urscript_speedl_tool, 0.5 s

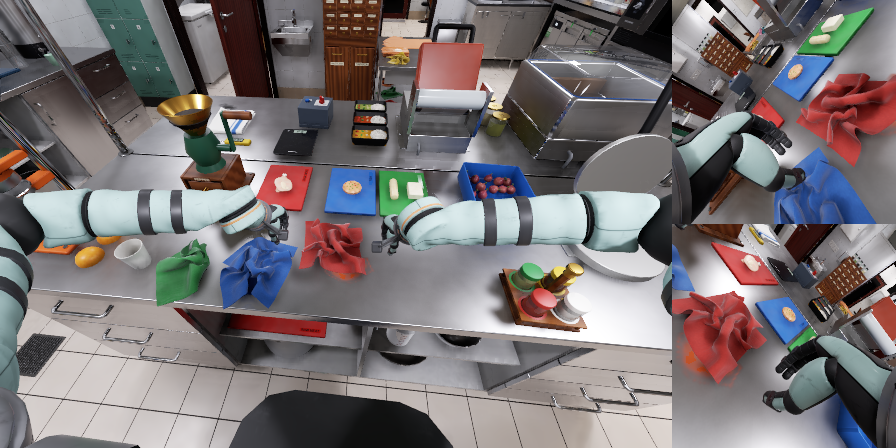R 125 490 381, 0 100 0, -10 0 100, 27, tips 13 20 104, 17 59 105, 4 60 105. L -142 492 416, -1 100 0, -20 0 -98, 30, tips 13 -18 104, 18 -61 105, 4 -60 105. Base. Head 6 46. Camera 1490, 0 74 67, 100 0 0

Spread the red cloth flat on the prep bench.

speedl(in_tool([0.086, 0.052, 0.141, 0.01, 0.00, 0.00]), a=5) # right
rq_move(162) # right
set_thumb([0.000, 0.000, 0.000]) # right
set_index([0.000, 0.000, 0.000]) # right
set_middle([0.000, 0.000, 0.000]) # right
speedl(in_tool([0.066, -0.030, 0.142, -0.01, 0.02, -0.02]), a=5) # left
rq_move(161) # left
set_thumb([0.000, 0.000, 0.000]) # left
set_index([0.000, 0.000, 0.000]) # left
set_middle([0.000, 0.000, 0.000]) # left
set_base([0.000, 0.000, 0.000])
set_head([0.00, 0.00])
